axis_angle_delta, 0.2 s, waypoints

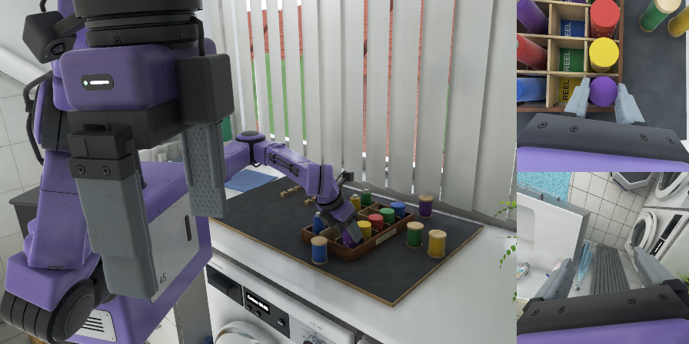R 403 -410 494, 0 0 -100, 0 100 0, 94. L 426 395 76, 31 39 -87, 78 -63 0, 42. Base. Camera 546 -631 622, -32 89 -33, 95 31 -7

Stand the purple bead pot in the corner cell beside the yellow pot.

right position: 0.0 0.0 0.0
left position: 0.0 0.0 0.0; rotation: 0.11 0.99 -0.07 0.2; gripper: 5.3
base: 0.0 0.0 0.0
